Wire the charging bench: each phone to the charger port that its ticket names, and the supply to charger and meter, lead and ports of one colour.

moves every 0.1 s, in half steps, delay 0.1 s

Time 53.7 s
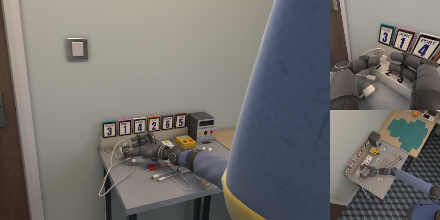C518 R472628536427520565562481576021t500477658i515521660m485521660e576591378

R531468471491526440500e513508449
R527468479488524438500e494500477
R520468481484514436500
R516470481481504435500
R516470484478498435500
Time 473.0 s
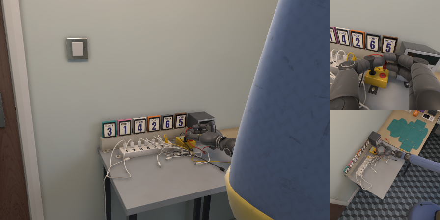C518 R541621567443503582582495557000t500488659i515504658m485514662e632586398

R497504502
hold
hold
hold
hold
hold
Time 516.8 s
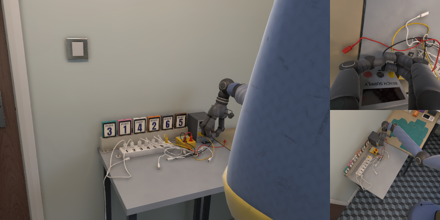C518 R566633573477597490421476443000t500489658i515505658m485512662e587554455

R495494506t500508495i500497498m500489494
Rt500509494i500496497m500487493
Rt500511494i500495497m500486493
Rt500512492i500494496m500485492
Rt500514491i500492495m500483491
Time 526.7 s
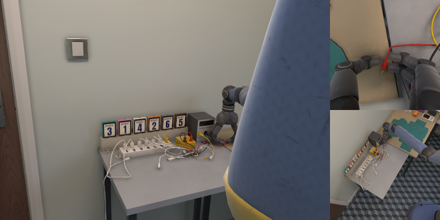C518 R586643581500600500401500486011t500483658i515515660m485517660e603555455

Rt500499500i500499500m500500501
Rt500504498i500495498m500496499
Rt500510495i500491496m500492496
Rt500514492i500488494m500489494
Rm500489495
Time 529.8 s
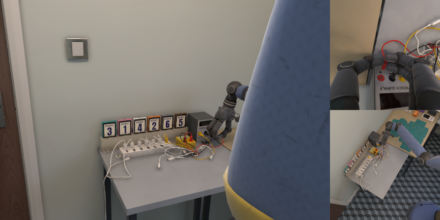C518 R575634576478597502420483442000t500487658i515507658m485512659e594560450

Rt500510494i500494498
hold
Rt500511493
Rt500513492i500492496m500489496
Rt500514491i500491495m500488495
Rt500515491i500490495
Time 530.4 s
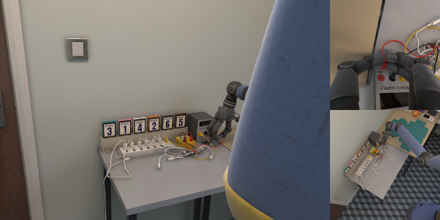C518 R575635576477597502420483442000t500486659i515507659m485512659e594560450

R498494497504502502500
R498494497508502504500
R498494497511502505500t500512493i500493497m500490496
R498490501511502505500t500511493i500494497m500491496
R498492501510502503500
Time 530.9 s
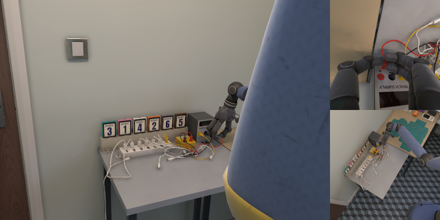C518 R575634576475597508420484442000t500486659i515507659m485511659e594563446

R495492503510502503500
R495494503510502503500
R496492505511502505500
hold
R499496498
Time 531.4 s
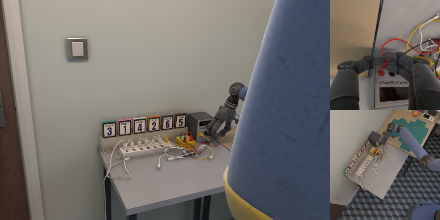C518 R574633578472595516420486442001t500486659i515507659m485512659e595566443

hold
hold
hold
R499494498503500500500
R499494498504502502500
R499494498504502502500
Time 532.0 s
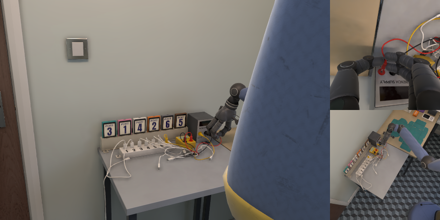C518 R574633578472594518419487442001t500486659i515507659m485512659e596566442

R497494500504502502500
R497496502504502502500
R498496504505502504500
hold
Rt500512493m500490496
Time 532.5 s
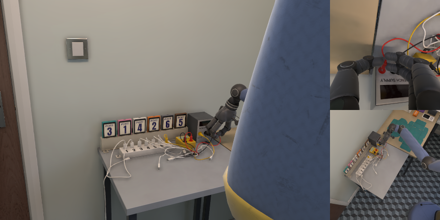C518 R573633579470593521419487443000t500486659i515507659m485512659e596567441

R499494498
Rt500513492i500492496m500489495
Rt500515490i500491495m500488494
Rt500516490i500490495m500487494
hold
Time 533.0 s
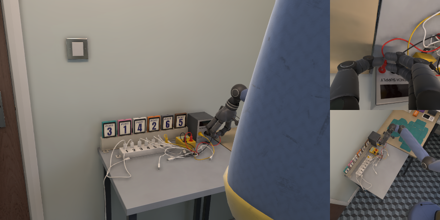C518 R573633579470593521419487443000t500487659i515507658m485512660e596567441

hold
R498496501
R495496506
R494496509
R493496510500502500500
R493498507
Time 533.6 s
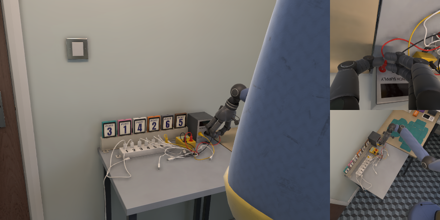C518 R573633581470593521419486443000t500487659i515506658m485512660e597566443

R493496507
R493496510
R492498513
hold
R492496513
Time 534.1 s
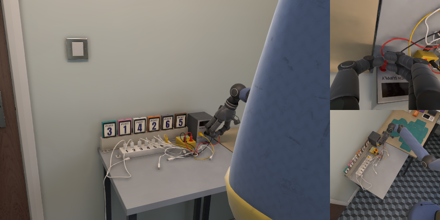C518 R572633581470593521419486444000t500487659i515506658m485512660e597565443

hold
hold
R489496513
R489496515
R488496518
hold
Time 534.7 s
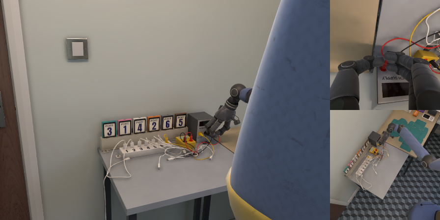C518 R572633582469593521419486443000t500488659i515506658m485513660e598565444

hold
R487496519
hold
hold
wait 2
R487496519497500502500t500515490m500485493
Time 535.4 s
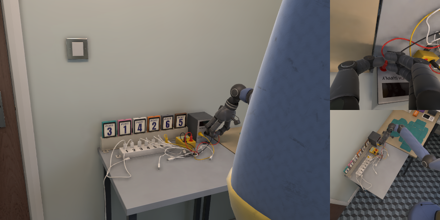C518 R572633582469593521419486443000t500488658i515507658m485513659e598565444

R486496522494502509500i500490494
R486494522492502513500
R488492518490502514500i500489494
R489492515492502513500
R488490518494502509500
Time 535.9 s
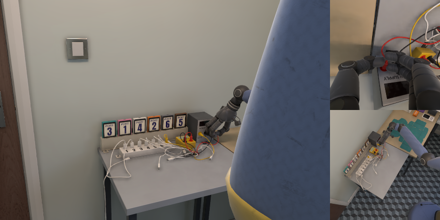C518 R572634583458589517421473445000t500489657i515507658m485513659e596561449

hold
R488488518497500502500
hold
hold
R495488506
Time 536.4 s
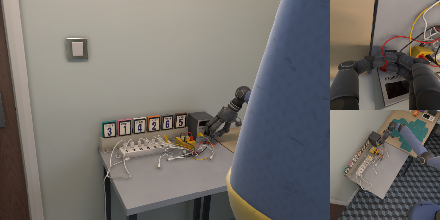C518 R572634583456589516422471445000t500489657i515507658m485513659e596560450

R499488496i500489495m500485494
R501490494t500509494i500495497m500490496
Rt500498498i500505500m500500499
R498490497t500491500i500512501m500506500
Rt500491501i500513502m500508501
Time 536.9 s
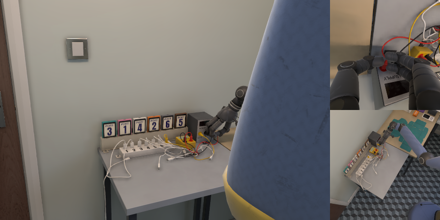C518 R571633582456589515422471445005t500485658i515511659m485514659e595560449

Rt500491501i500512501m500508501
Rt500496501i500509501m500504501
Rt500499500m500501500
Rt500501500m500499500
hold
Ri500501501
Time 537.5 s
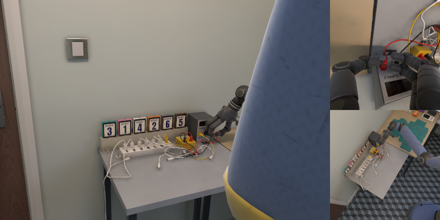C518 R572633582456589515422471445021t500478659i515523660m485520660e595560450

Ri500500501
hold
R499494496t500501500i500498500
R500488493t500502499i500499499m500498499
R499480488t500501500i500497500m500499500
R490468480499502498500t500502499i500498499m500498499
R478458469498506497500t500505498i500496499m500496499
R454452452496514491500t500500501i500499500m500501500
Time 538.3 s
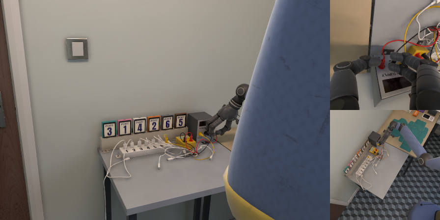C518 R571628579458589515420471447021t500475660i515520659m485518659e589562447

R430452439494520485500t500504498
R411462431490528480500i500501501
R402474428488532476500m500501501
R396488427487534478500
R396496427486532480500
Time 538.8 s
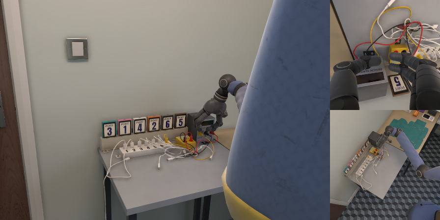C518 R549620562478596516406483471018t500479659i515519660m485520660e574572428

R398498425487530485500
R397496424486526488500
R397496424486526488500
R396496427487526489500
R403498429487526489500
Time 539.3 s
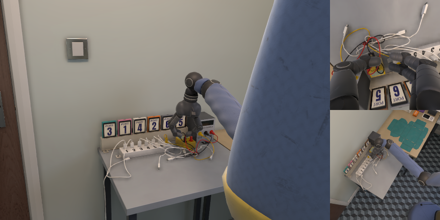C518 R525621545493599509400493495018t500479659i515519660m485520660e568576419

R408502433489526491500
R423514444491524494500
R444528456492520496500
R469538473494514499500
R484540487498508501500
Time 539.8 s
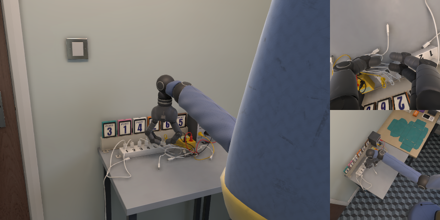C518 R505627530501600501402501518018t500479659i515519660m485520660e564576417

R495534493
R499522496500502500500
R500510497
hold
hold
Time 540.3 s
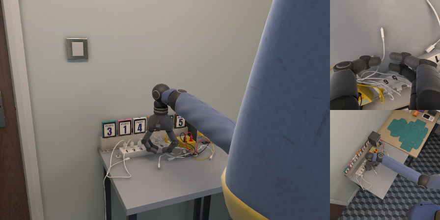C518 R504633530501600500402501520018t500479659i515519660m485520660e566576417

hold
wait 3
R502496499
hold
hold
hold
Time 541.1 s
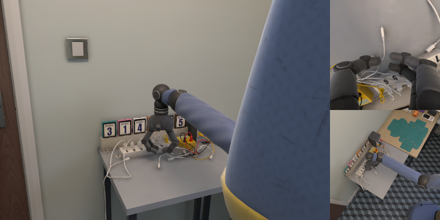C518 R504633530501600500402501520018t500479659i515519660m485520660e566576417

R500510483501496502500
R502526469501490502500
R504538468500488500500
R502538479500488500500
R500530490498490501500
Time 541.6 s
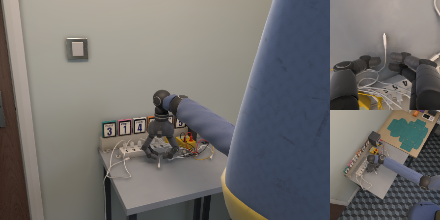C518 R504641525500600500401500511018t500479659i515519660m485520660e568579413

R501520494498490501500
hold
hold
hold
hold
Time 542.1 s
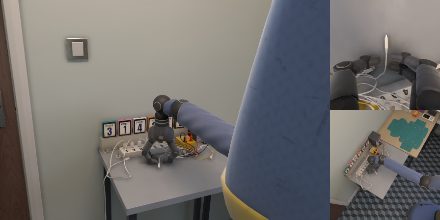C518 R504643525500600500400500508018t500479659i515519660m485520660e569579413

Rt500504500i500496500m500496500
R499498498502498499500t500505500i500495500m500495500
Rt500505500i500495500m500495500
Rt500504500i500495500m500495500
R500496497t500503500i500495500m500495500
Rt500503500i500495500m500495500
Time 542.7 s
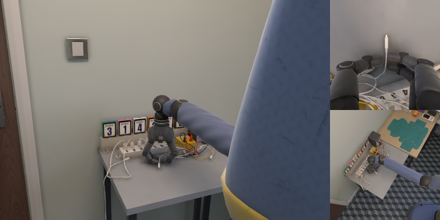C518 R504643525500600500400500507005t500486659i515513660m485513660e569579414

Rt500504500i500495500m500495500
Rt500504500i500495500m500495500
R500498497t500504500i500495500m500495500
R500500497t500504500i500495500m500495500
Rt500505500i500495500m500495500
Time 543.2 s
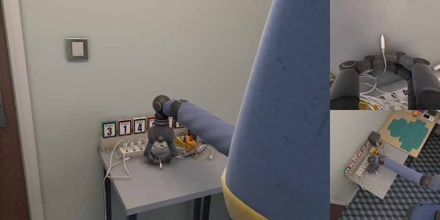C518 R505643525500600500400500507000t500490659i515507661m485506660e569579414

hold
Rt500505499
Rt500502498i500497498m500497498
Rt500504496i500495497m500496497
Rt500505496i500494497m500495497
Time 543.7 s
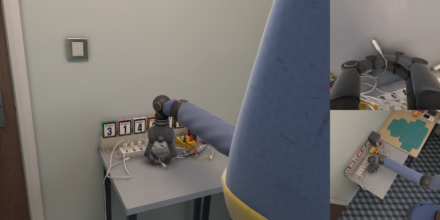C518 R505643525500600500400500507000t500492660i515505661m485504661e569579414

Ri500494497
R500498497
hold
hold
hold
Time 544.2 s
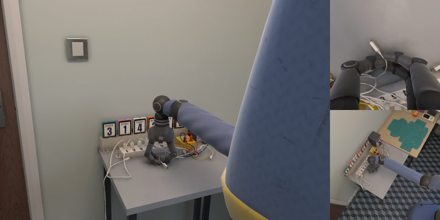C518 R505643525500600500400500507000t500492658i515504660m485502660e569579414

R500492497
R500486497
R503478493
R507472490500496500500
R522468482500490500500
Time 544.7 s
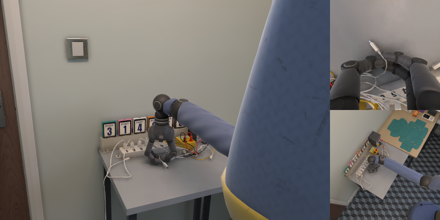C518 R505641524500600500400500507000t500492658i515504660m485503660e568579412

R536468474500486500500
R550476467500480500500
R560482467500476500500
R570492470499472498500
R571498476499472498500
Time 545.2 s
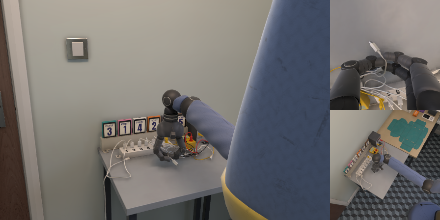C518 R517635517499600501401499490000t500492658i515504660m485502660e569584400

R566504482499474498500
R557504487500476500500
R542504490499482498500
R527502493500488497500
R512498496
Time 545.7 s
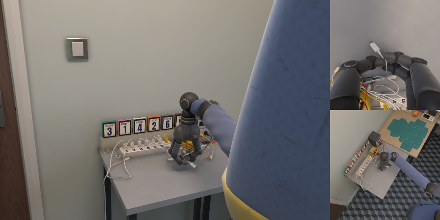C518 R532637514500600500405500469000t500492658i515504660m485502660e570586395

hold
R502496499
hold
hold
hold
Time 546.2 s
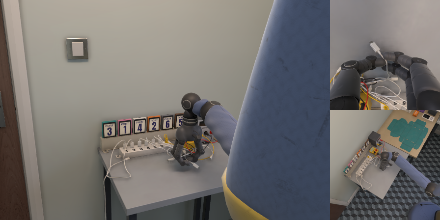C518 R533637514500600500405500468000t500492658i515504660m485502660e571586395

hold
R501500494500504500500
R503506493500510500500
R505512489500518500500
R506516488500522500500i500496498
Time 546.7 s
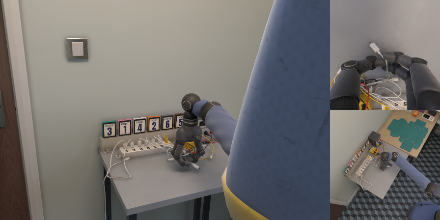C518 R533638513500600500404500473000t500492658i515504660m485502660e573587394

R506514488500518500500t500499498i500502499m500503499
R504510492500512500500t500488501i500513500m500515500
R501502494501506502500t500481502i500521500m500521500
Rt500481503i500520501m500519501
Rt500489501m500513501
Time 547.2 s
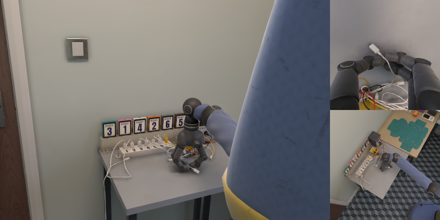C518 R534641512500600500401500485015t500479659i515517660m485517660e575588392

Rt500496499i500505500
hold
Rm500501500
R500486497
R499472498
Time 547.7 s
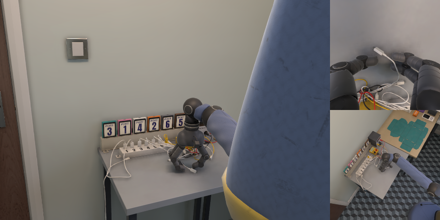C518 R534641512500600500401500485031t500472659i515525660m485526660e575588392

R495460503
R488456511
R482460520
R476468525
R483480517
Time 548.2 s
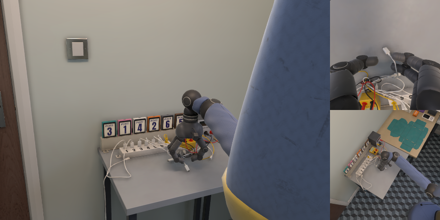C518 R531632515500600500401500485031t500472659i515525660m485526660e569585396

hold
R500496497500500500500
R500494497
hold
hold
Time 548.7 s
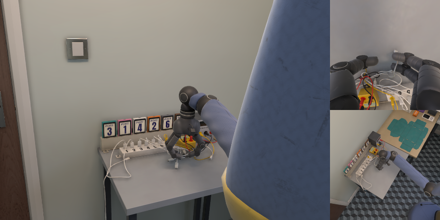C518 R530631516500600500401500485031t500472659i515525660m485526660e568585397

hold
hold
hold
hold
hold
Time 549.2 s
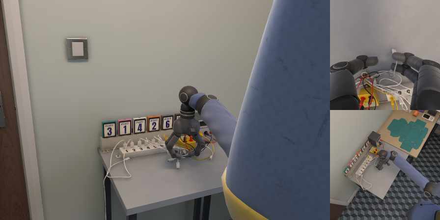C518 R530631517500600500401500485031t500472659i515525660m485526660e568585397

Re509500506
Re521504505
Re530506504
Re530506504
Re530506504
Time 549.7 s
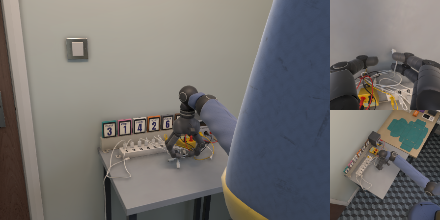C518 R530631517500600500401500485031t500472659i515525660m485526660e573586397

R500498497e528504505
Re527504507
Re525502507
Re524502510
Re521500512
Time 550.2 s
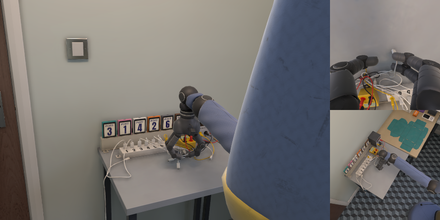C518 R530631516500600500401500485031t500472659i515525660m485526660e580587398

Re521500512
Re519498513
R500498497500500503500t500496500i500504500m500504500e513498511
R502502499498500514500t500490502i500513505m500512505
R503508498496502525500t500487510i500516515m500516514
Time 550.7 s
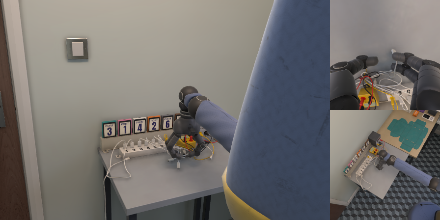C518 R530631517498600499401498485034t500471659i515527660m485527661e582587398

R501510492496502530500t500484516
R499510488498500531500m500506509
R498508487496500532500i500504504m500504504
R500506483496500530500
R499502481498500521500m500503502
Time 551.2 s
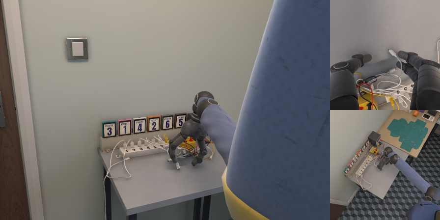C518 R530634515469595495406469486068t500453676i515544676m485544675e556584387

R496500481499500513500
R496498483499500506500
R494496487
R491492491
R490486497500500497500t500499500
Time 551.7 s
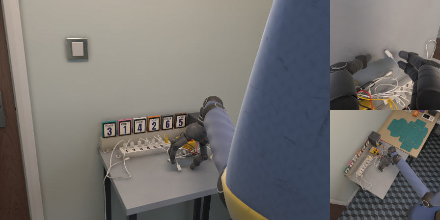C518 R529634511461592494409461486070t500453675i515545676m485546677e550582384

R492478499501500487500
R493476497504500475500
R498478497506500467500
R498480497506500464500
R498486497506500464500
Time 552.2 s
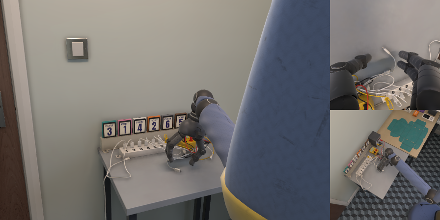C518 R527629511484599498402483485070t500453675i515545676m485546677e572588388

R498492497506500467500
R499496498502500479500
hold
hold
R499496496
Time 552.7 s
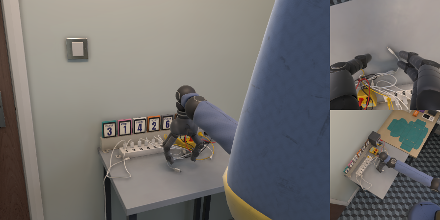C518 R527629511500600500401500485070t500453675i515545676m485546677e585588397

hold
hold
hold
hold
R497486502t500504495i500496494m500496494
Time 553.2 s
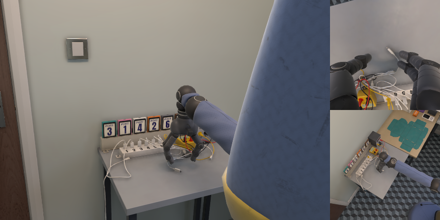C518 R527629511500600500401499485070t500453675i515545676m485546677e585588396

R493474510502502499500t500509490i500488484m500488483
R485464528502506499500t500512484i500489485m500488484
R477464543500508500500t500511488i500490490m500490489
R468470562500512500500i500491497m500490497
R463480573500516500500i500494499m500489499
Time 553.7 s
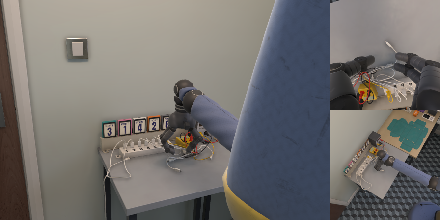C518 R522622520500600500400500491040t500468659i515530661m485530660e581584407

R467498570502516499500t500502500i500494500m500495500
R471516555502514499500t500505500i500495500m500495500
R482530533503510500500t500506500i500495500
R490534517t500506500
R498530504501502502500t500504500
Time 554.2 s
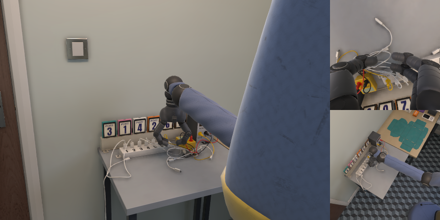C518 R516627533501600500400501502027t500473659i515523660m485522660e574578418

R499518498t500501500
R500508497t500500499i500498499m500498499
R500502497t500502500i500499500m500499500
Rt500501499i500499499
Rt500502500i500501500m500501500
